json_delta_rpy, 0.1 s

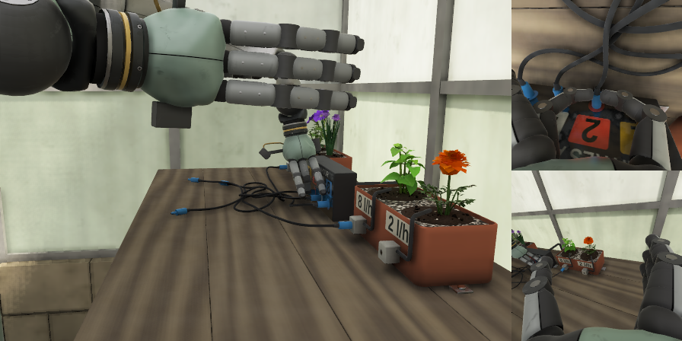R 447 -302 1115, 89 44 -7, 44 -90 -5, 126, tips 0 -75 145, 23 74 147, 0 74 147, -23 74 147. L 576 286 843, 16 -18 -97, 2 98 -17, 6, tips 0 13 128, 23 -103 129, 0 -11 130, -23 -103 128. Base. Camera 386 -726 1099, 7 98 -19, 100 -7 0

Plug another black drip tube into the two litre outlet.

{"left": {"middle": {"middle_x": 0.0, "middle_y": -0.9, "middle_z": 1.2}}, "base": {"forward": -0.4, "left": -0.1, "turn_left": 0.0}}
